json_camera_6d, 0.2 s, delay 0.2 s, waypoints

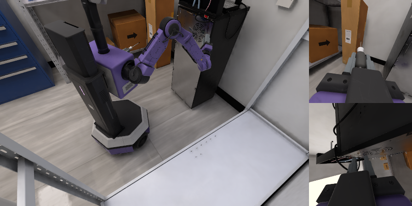R 352 -443 1006, 17 -94 30, -22 26 94, 23. L -267 -512 1443, 60 -62 51, 80 47 -37, 29. Base. Camera 1312, -3 -65 -76
{"right": {"position": [0.352, -0.443, 1.006], "rotation": [0.960, 0.229, 0.161, -0.220, 0.260, 0.940], "gripper": 0.023}, "left": {"position": [-0.267, -0.512, 1.443], "rotation": [0.014, -0.627, -0.779, 0.802, 0.472, -0.366], "gripper": 0.029}, "base": [0.000, 0.000, 0.000]}

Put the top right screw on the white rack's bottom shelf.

{"right": {"position": [0.356, -0.468, 1.015], "rotation": [0.960, 0.231, 0.160, -0.219, 0.260, 0.940], "gripper": 0.023}, "left": {"position": [-0.268, -0.512, 1.443], "rotation": [0.015, -0.632, -0.775, 0.800, 0.472, -0.369], "gripper": 0.020}, "base": [0.000, 0.000, -0.001]}
